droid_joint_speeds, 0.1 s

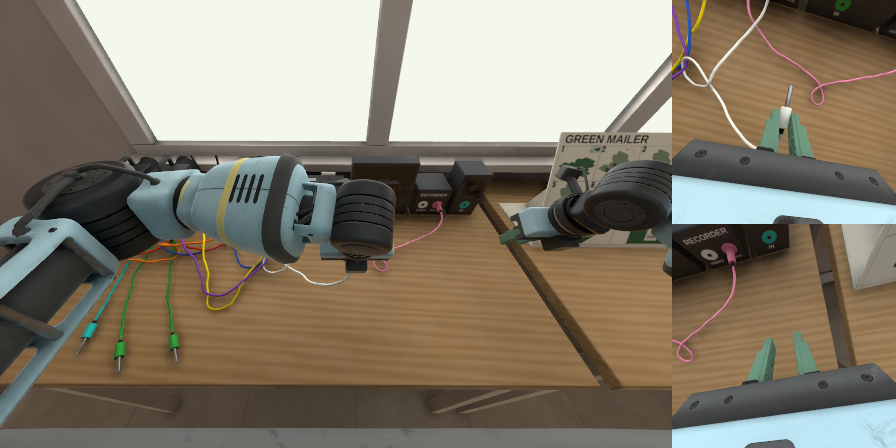R joints 103 75 -77 117 70 -73 44, 510 -384 129, 42 0 -91, 0 -100 0, 26. L joints 114 9 -89 109 63 -95 98, 462 -29 134, 43 0 -90, -1 -100 0, 13. Torso joints 414. Base. Head 0 46. Camera 189 3 502, 70 0 -71, 0 -100 0

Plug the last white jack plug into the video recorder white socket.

[0.01, -0.02, 0.00, 0.03, -0.01, -0.04, 0.04, 0.76, 0.00, 0.04, 0.00, 0.04, 0.00, 0.00, 0.01, 1.00, 0.000, 0.070, -0.102, 0.00, 0.00, 0.00]
